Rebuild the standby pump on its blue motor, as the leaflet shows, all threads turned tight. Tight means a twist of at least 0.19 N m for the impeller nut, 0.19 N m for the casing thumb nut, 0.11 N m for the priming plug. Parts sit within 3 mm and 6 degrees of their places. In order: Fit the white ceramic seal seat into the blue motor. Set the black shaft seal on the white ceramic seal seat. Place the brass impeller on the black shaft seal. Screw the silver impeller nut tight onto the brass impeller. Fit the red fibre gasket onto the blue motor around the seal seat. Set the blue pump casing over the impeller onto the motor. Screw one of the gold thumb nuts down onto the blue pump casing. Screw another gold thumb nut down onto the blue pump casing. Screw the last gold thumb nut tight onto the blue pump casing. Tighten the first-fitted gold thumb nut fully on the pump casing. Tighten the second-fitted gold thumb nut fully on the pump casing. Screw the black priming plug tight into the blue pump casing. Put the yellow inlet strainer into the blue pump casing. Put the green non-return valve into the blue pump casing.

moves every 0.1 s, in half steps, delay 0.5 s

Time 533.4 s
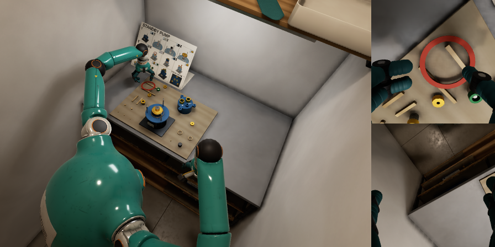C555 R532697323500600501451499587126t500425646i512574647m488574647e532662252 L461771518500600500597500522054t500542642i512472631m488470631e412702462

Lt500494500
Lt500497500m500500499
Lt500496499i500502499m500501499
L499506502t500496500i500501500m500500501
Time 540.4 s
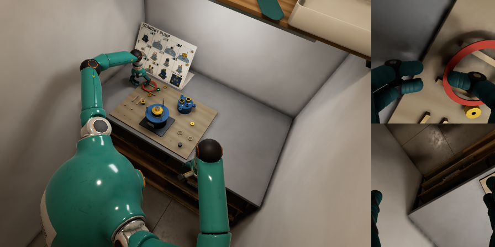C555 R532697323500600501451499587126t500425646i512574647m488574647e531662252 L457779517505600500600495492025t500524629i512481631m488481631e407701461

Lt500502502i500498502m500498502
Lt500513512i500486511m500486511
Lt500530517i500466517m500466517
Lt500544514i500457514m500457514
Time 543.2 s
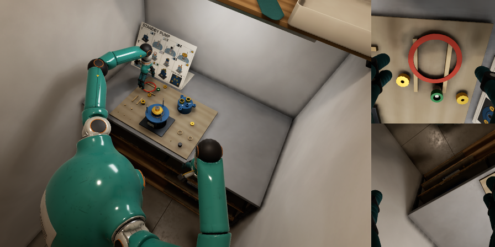C555 R532697323500600501451499587126t500425646i512574647m488574647e532662252 L468769516500600499551500586116t500567646i512434647m488434647e416701463

L500500500500504500500t500496500i500504500m500504500
L496502502500518500500t500488500i500512500m500512500
L493502505500534500500t500488500
L493502505500542500500t500490499i500510499m500510499
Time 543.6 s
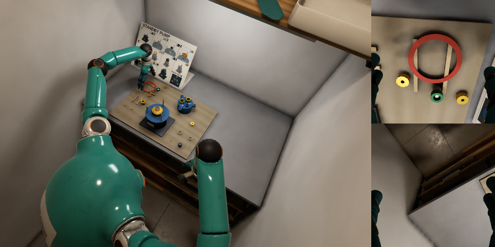C555 R532697323500600501451499587126t500425646i512574647m488574647e532662252 L468769516500600499551500586126t500575646i512426647m488426647e416701463

L493502505500544500500t500493499i500510499m500510499
L492502504500544500500t500494500i500511500m500511500
L492504504501544498500t500494500i500512500m500512500
L492504504501544498500t500494500i500512498m500512498
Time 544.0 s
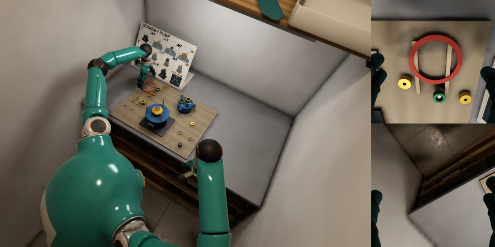C555 R532697323500600501451499587126t500425646i512574647m488574647e532662252 L467769516500600499561501579112t500565646i512436647m488436647e416701463

L492502504500544500500t500493500i500512494m500512494
L493502505500544500500t500492500i500513488m500513488
L493504505501542498500t500491499i500513486m500513486
L493504505501542498500t500491496i500511490m500511490
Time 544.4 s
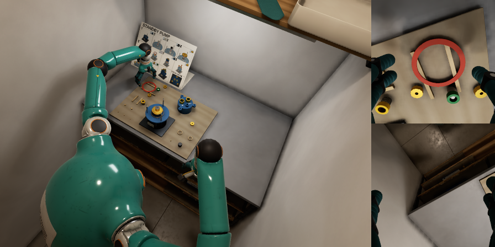C555 R532697323500600501451499587126t500425646i512574647m488574647e532662252 L466769517500600499584500555092t500557646i512448647m488448647e415702463

L491502505500544500500t500491492i500510495m500510495
L491502505500544500500t500490488i500510498m500509498
L492504504502544501500t500488487i500506499m500506499
L492504504503544500500t500490492i500505500m500505500
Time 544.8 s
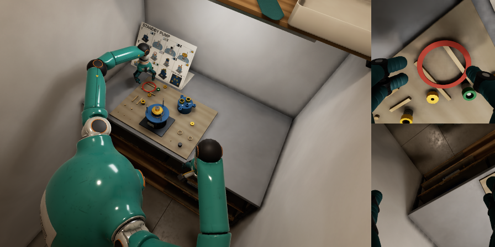C555 R532697323500600501451499587126t500425646i512574647m488574647e531662252 L464770518500600500597500525065t500548645i512466636m488466636e414702463

L493502505501542498500t500492496i500505500m500505500
L492502507500542500500t500494499
L492504504500540500500t500495500m500503500
L496502502500526500500t500495500i500500499m500500499
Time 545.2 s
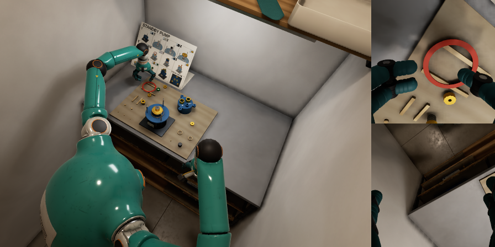C555 R532697323500600501451499587126t500425646i512574647m488574647e532662252 L462771519500600500600500493041t500535634i512477631m488476631e414702463

Lt500497499i500501499m500501499
L500500500t500497500i500501500m500501500
Lt500499499
L500504500t500497501i500500501
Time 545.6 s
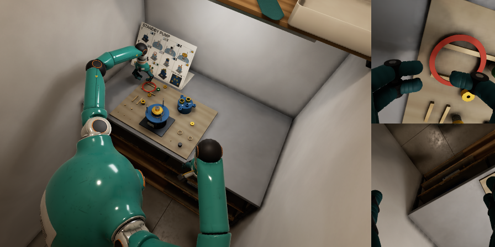C555 R532697323500600501451499587126t500425646i512574647m488574647e531662252 L461772520500600500593500462027t500526629i512481631m488481631e413703463

L498522499t500498500i500501500
L498540499t500496499i500503499m500502499
L500546500t500498500i500499500m500500501
L503542500i500499500m500499500
L501534498t500500501
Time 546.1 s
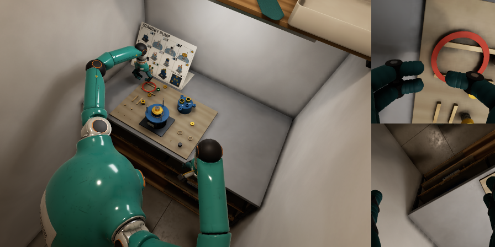C555 R532697323500600501451499587126t500425646i512574647m488574647e532662252 L461772520500600500591500459023t500522629i512482630m488482630e413703463

L500524500
hold
L500504500
hold
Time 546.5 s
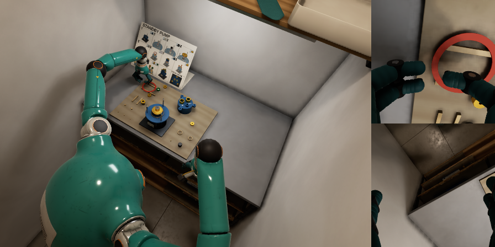C555 R532697323500600501451499587126t500425646i512574647m488574647e532662252 L460780520500600500591500459019t500519629i512483630m488483630e414705463

Lt500495500i500505500m500505500
hold
Lt500495500
Lt500497500i500505500m500505500
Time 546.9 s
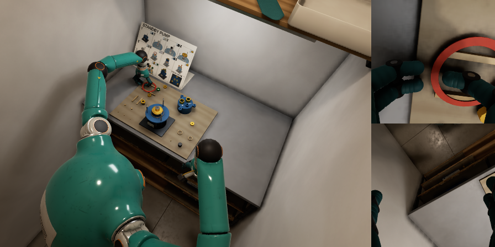C555 R532697323500600501451499587126t500425646i512574647m488574647e532662252 L460784520500600500591500459020t500519630i512482630m488481630e414706463

Lt500497500i500505500m500505500
Lt500497500m500505500
Lt500496500i500505500m500505500
Lt500499500i500505500m500505500
Lt500500499i500500499m500500499
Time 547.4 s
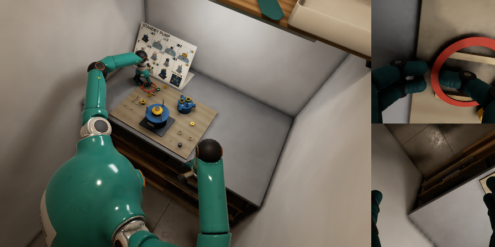C555 R532697323500600501451499587126t500425646i512574647m488574647e532662252 L460784520500600500591500459010t500514630i512487630m488486630e414706463

Lt500498497i500501498m500501498
L500496500
L500488500t500497498i500502499m500502499
L500476500
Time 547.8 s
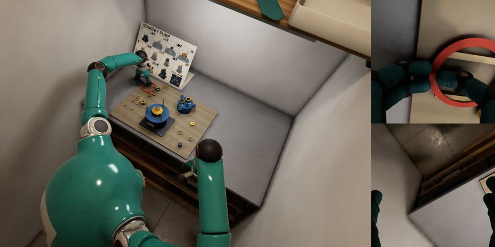C555 R532697323500600501451499587126t500425646i512574647m488574647e532662252 L460784520500600500591500459003t500511630i512491631m488491631e414706463

L500466500
L500470500
L500486500t500498500i500503499
L500496500
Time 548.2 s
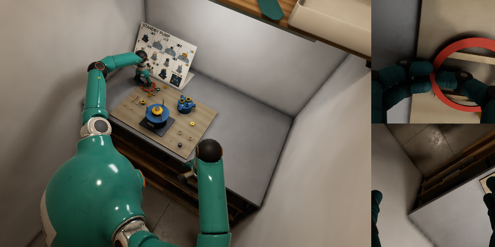C555 R532697323500600501451499587126t500425646i512574647m488574647e532662252 L460784520500600500591500459002t500511628i512491630m488491630e414706463

hold
hold
L493498499501500498500
L487496500
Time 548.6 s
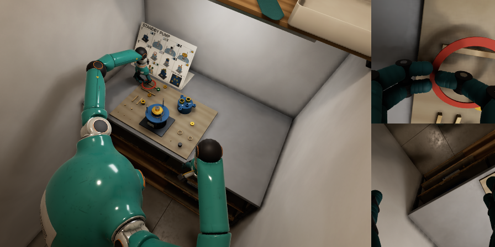C555 R532697323500600501451499587126t500425646i512574647m488574647e532662252 L460777520500600500591500459002t500511628i512491630m488492630e413704463

L488496498503500500500
L496498499
hold
hold
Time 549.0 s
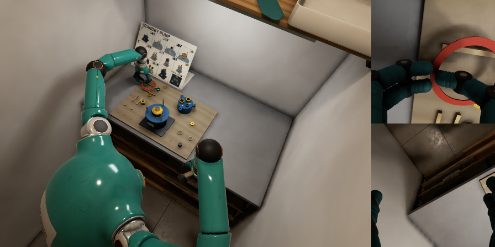C555 R532697323500600501451499587126t500425646i512574647m488574647e532662252 L460777520500600500591500459002t500511629i512492630m488492630e413704463

L499510502497500495500
L499518502496500489500
L499522502
L499520502
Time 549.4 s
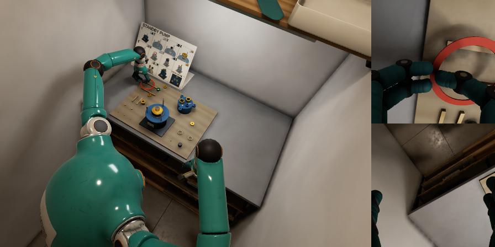C555 R532697323500600501451499587126t500425646i512574647m488574647e532662252 L458776520501600502591500459002t500511629i512492630m488492630e411703462

L500518500
L500514500
L500510500
hold
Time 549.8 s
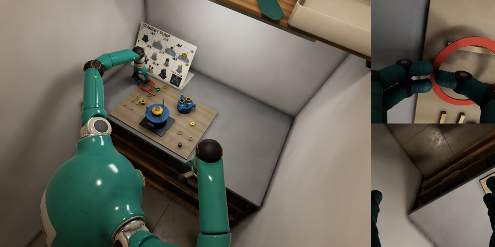C555 R532697323500600501451499587126t500425646i512574647m488574647e532662252 L458779520505600500591495459002t500511629i512492630m488492630e410704462

hold
hold
Lt500499499i500501499
Lt500499500i500501500m500501500
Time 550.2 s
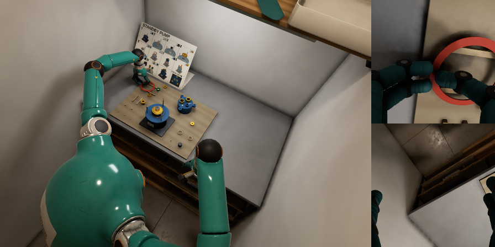C555 R532697323500600501451499587126t500425646i512574647m488574647e532662252 L458782520505600500591495459002t500511629i512492630m488492630e411705462

Lt500502500i500498500m500498500
Lt500503500i500497500m500497500
Lt500505500i500495500m500495500
Lt500508500i500491500m500491500
Lm500492500
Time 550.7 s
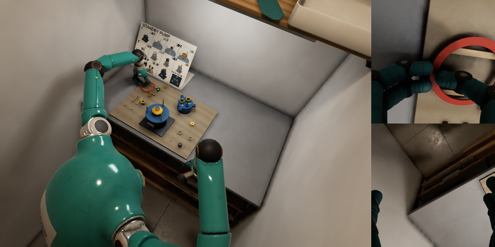C555 R532697323500600501451499587126t500425646i512574647m488574647e532662252 L458783520505600500591495459002t500511629i512492630m488492630e411705462

Li500494500
hold
hold
hold
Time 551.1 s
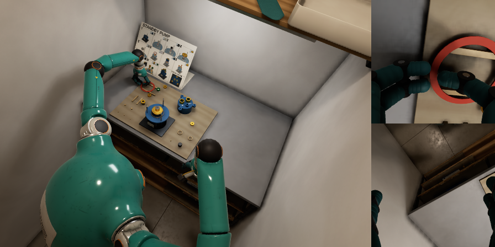C555 R532697323500600501451499587126t500425646i512574647m488574647e532662252 L458783520505600500591495459011t500516630i512487630m488487630e411705462

hold
L500494500
L500484500
L500476500
L500472500
L501476498
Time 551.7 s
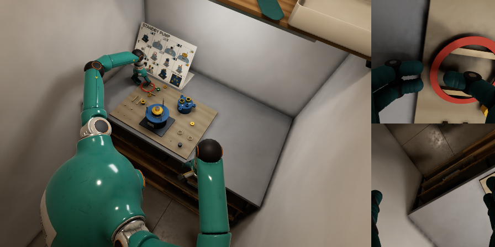C555 R532697323500600501451499587126t500425646i512574647m488574647e532662252 L458783520505600500591495459022t500520629i512481630m488482630e411705462

hold
L500496500
hold
L500500500
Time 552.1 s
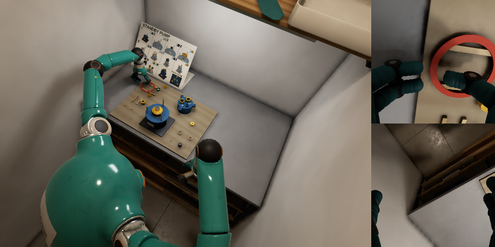C555 R532697323500600501451499587126t500425646i512574647m488574647e532662252 L458778520505600500591495459022t500520629i512481630m488482630e410704462

Lt500502503i500498503m500497503
Lt500513511i500486511m500486511
Lt500532517i500467517m500466517
Lt500546514i500458514m500458514
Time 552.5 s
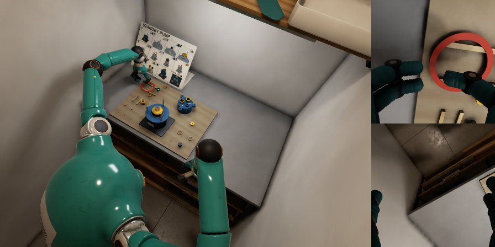C555 R532697323500600501451499587126t500425646i512574647m488574647e532662252 L458777520505600500591495459022t500520629i512481630m488482630e410703462

Lt500541505i500463506m500463506
hold
Lt500511497i500486498m500486498
Lt500504499
hold
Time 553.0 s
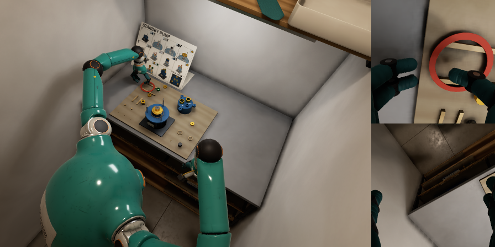C555 R532697323500600501451499587126t500425646i512574647m488574647e532662252 L458777520505600500591495459064t500541644i512460645m488460645e410703462

L503498500500510500500t500494501i500505500m500505500
L509492495503552500500t500487500i500512500m500512500e506492499
L518486491506592502500i500511500m500511500
L524480489506610502500t500495500i500500499m500500499
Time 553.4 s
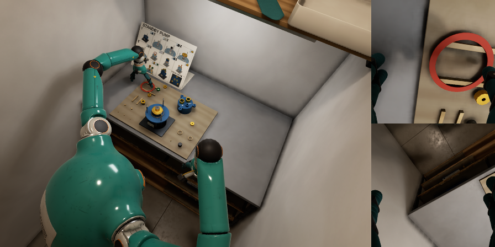C555 R532697323500600501451499587126t500425646i512574647m488574647e532662252 L458777520505600500591495459126t500574646i512428647m488428647e410703462

L523480488505612504500i500501500m500501500
L522482489505614504500t500502500i500503500m500503500
L522482489505614504500t500499499
L523482488503612503500t500497499i500504500m500504500
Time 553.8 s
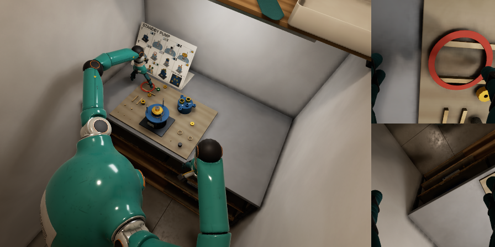C555 R532697323500600501451499587126t500425646i512574647m488574647e532662253 L460776519505600500577496437114t500566646i512435647m488435647e411702462

L520484491503602503500t500498500i500501500m500501500
L512490494502562501500t500495501i500504501m500504501
L504496498500522500500t500501500i500501500m500501500
Lt500497500i500503500m500503500
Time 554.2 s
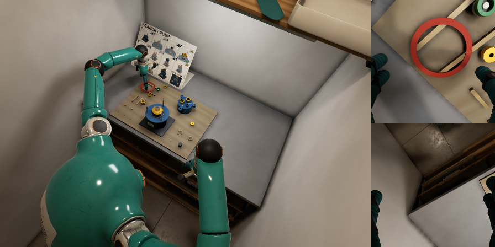C555 R532697323500600501451499587126t500425646i512574647m488574647e532662253 L464771517502600500505500400109t500564646i512438647m488438647e413702462

Lt500502499i500498499m500498499
Lt500499500i500499500m500499500
Lt500503500i500496500m500496500
Lt500507501i500493501m500493501
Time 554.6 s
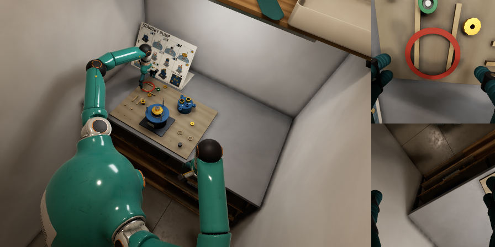C555 R532697323500600501451499587126t500425646i512574647m488574647e532662253 L468769515501600501450501413104t500561646i512440647m488440647e414702463

Lt500509501i500489500m500489500
Lt500508500i500493500m500493500
Lt500505500i500493499m500492499
Li500495499
Lt500503500
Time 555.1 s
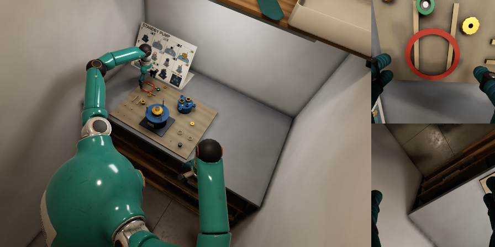C555 R532697323500600501451499587126t500425646i512574647m488574647e532662253 L468769515501600500449501414108t500563646i512438647m488438647e414702463

Lt500503499
L499500502500496500500t500496499i500506500m500506500
L496502505500478500500t500489499i500513500m500513500
L493504505500462500500t500489499i500513500m500512500
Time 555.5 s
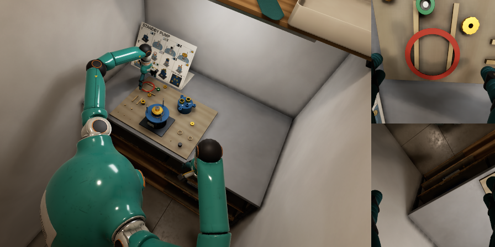C555 R532697323500600501451499587126t500425646i512574647m488574647e532662253 L468769515501600500449501414126t500572646i512427646m488426646e414702463

L491504505500454500500t500491500i500512500m500511500
L489502507500452500500t500493500i500512500m500512500
L489502507500454500500t500494500i500512500m500512500
L491502505500454500500t500495500i500512500m500512500
L491502505499454502500t500494500i500512495m500512496e504496501
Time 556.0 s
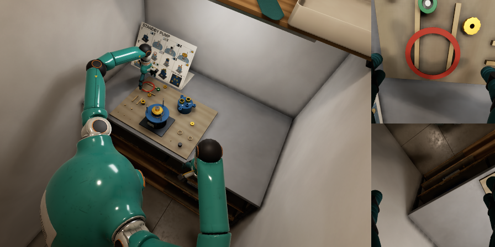C555 R532697323500600501451499587126t500425646i512574647m488574647e532662253 L467769516501600501458501409113t500566646i512435647m488435647e414703463

L491502508497454500500t500493500i500512490m500512492e506494499
L492502507498454499500t500491500i500513485m500513486
L491504505500452500500t500490497i500511488m500512487
L491504505500452500500t500490494i500511494m500510492
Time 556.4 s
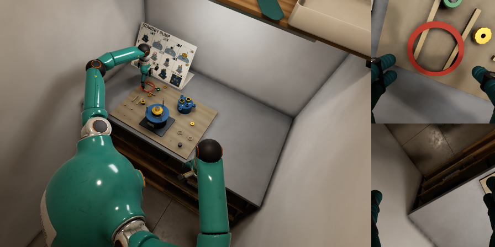C555 R532697323500600501451499587126t500425646i512574647m488574647e532662253 L465769517501600501487501401093t500558646i512448647m488447647e413703462

L489504507500454500500t500491491i500510498m500510497
L489504507500454500500t500488487i500511499m500511499
L489504507499454502500t500489489i500506499m500506499
L491502505499454502500t500491493i500505500m500505500
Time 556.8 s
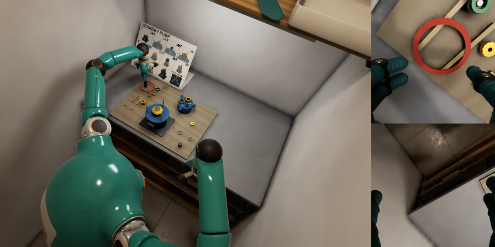C555 R532697323500600501451499587126t500425646i512574647m488574647e532662253 L463770518501600500526500403065t500549646i512466635m488466636e413702462

L492502507500454500500t500494498m500503500
L491502505500454500500t500495500m500503500
L491502505500458500500t500493500
L495502503500476500500t500496499i500501499
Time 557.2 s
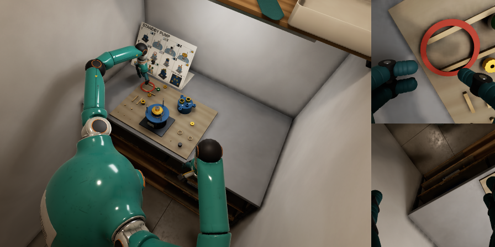C555 R532697323500600501451499587126t500425646i512574647m488574647e532662253 L461771520500600500558500418039t500534634i512478631m488478631e413702462

L499502502500492500500t500496499i500503499m500502499
Lt500500499i500501500m500501500
Lt500498499i500502499m500502499
L500504500t500500501i500499500m500499500
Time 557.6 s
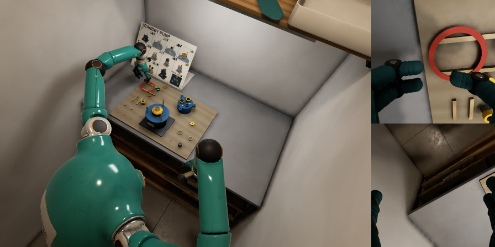C555 R532697323500600501451499587126t500425646i512574647m488574647e532662252 L459771521500600500582500443027t500526630i512481631m488481631e413702462

L500524500t500498500i500501500m500501500
L500542500t500498501i500499501m500499501
L501546498
L500538500
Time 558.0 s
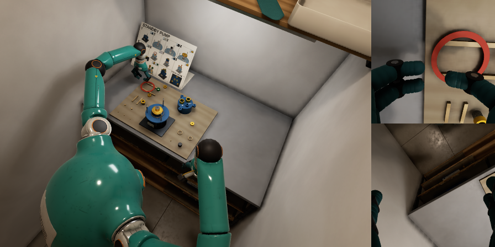C555 R532697323500600501451499587126t500425646i512574647m488574647e532662253 L459772521500600500586500449022t500522629i512483630m488483630e413702462

L500530500i500499500
L500524500
hold
L500504500
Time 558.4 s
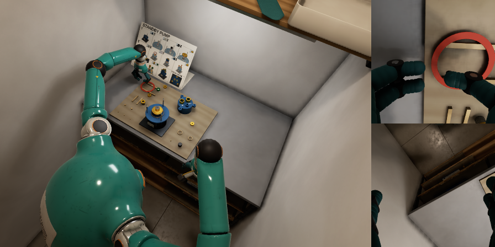C555 R532697323500600501451499587126t500425646i512574647m488574647e532662252 L459776521500600500586500449020t500521629i512483630m488483630e413704463

Lt500499500i500501500m500501500
Lt500495500i500505500m500505500
Lt500495500
Lt500495500i500505500m500505500
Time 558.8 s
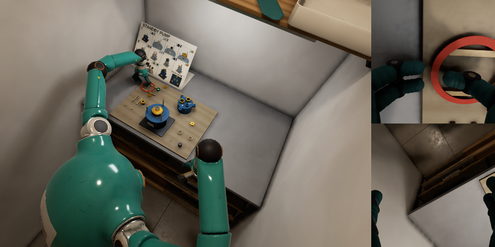C555 R532697323500600501451499587126t500425646i512574647m488574647e532662252 L459784521500600500586500448020t500520629i512482631m488482631e414706463

Lt500497500i500505500m500505500
Lt500497500i500505500m500505500
Lt500497500i500505500m500505500
Lt500496500i500505500m500505500
Lt500501500i500505500m500505500
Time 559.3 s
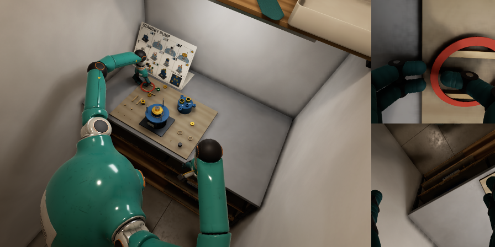C555 R532697323500600501451499587126t500425646i512574647m488574647e532662253 L459784521500600500586500448012t500515629i512486631m488486631e414706463

Lt500500499i500501499m500501499
Lt500498497i500502497m500502497
L500494500i500500498m500501498
L500488500t500495499i500502499m500502499
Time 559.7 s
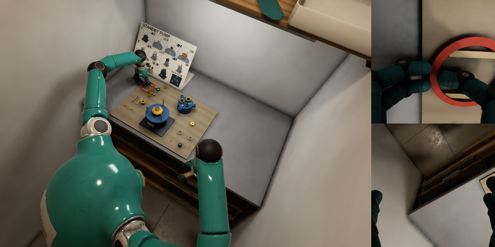C555 R532697323500600501451499587126t500425646i512574647m488574647e532662253 L459784521500600500586500448004t500512630i512491631m488491631e414706463

L500476500
L500466500t500497499
L500470500i500503499m500503499
Lt500497498
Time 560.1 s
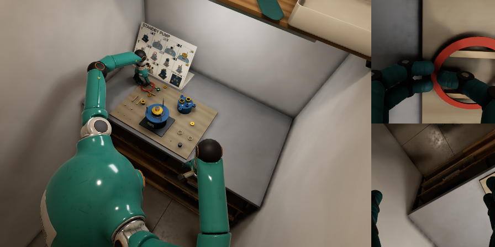C555 R532697323500600501451499587126t500425646i512574647m488574647e532662253 L459784521500600500586500448002t500512629i512493630m488493630e414706463

L500498500
hold
hold
L498498499493500489500
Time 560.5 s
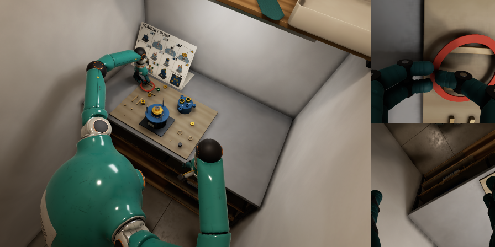C555 R532697323500600501451499587126t500425646i512574647m488574647e532662253 L459778521500600500586500449001t500511630i512493631m488493631e413704463

L496494499484500475500
L494494501486500473500
L499496502
hold
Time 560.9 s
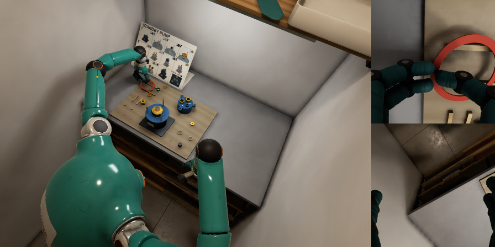C555 R532697323500600501451499587126t500425646i512574647m488574647e532662253 L459777521500600500586500448001t500511630i512493631m488493631e413704463

hold
L500502500498500499500
L498510499492500488500t500497499i500502499m500502499
L497518500488500477500m500502499
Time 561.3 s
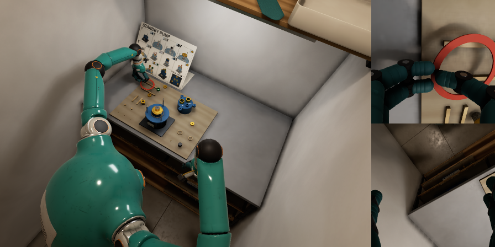C555 R532697323500600501451499587126t500425646i512574647m488574647e532662253 L458776521514599492585484449000t500511630i512493631m488494631e411704462

L496520502489500481500
L499518502495500491500i500502500
L501516498m500502500
L500510500
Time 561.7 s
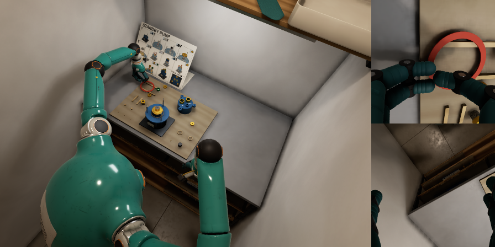C555 R532697323500600501451499587126t500425646i512574647m488574647e532662252 L458777521516598491584482449000t500508628i512495630m488495630e411705463

Lt500499500
Lm500501500
hold
L500492500503500505500t500502500i500498500m500498500
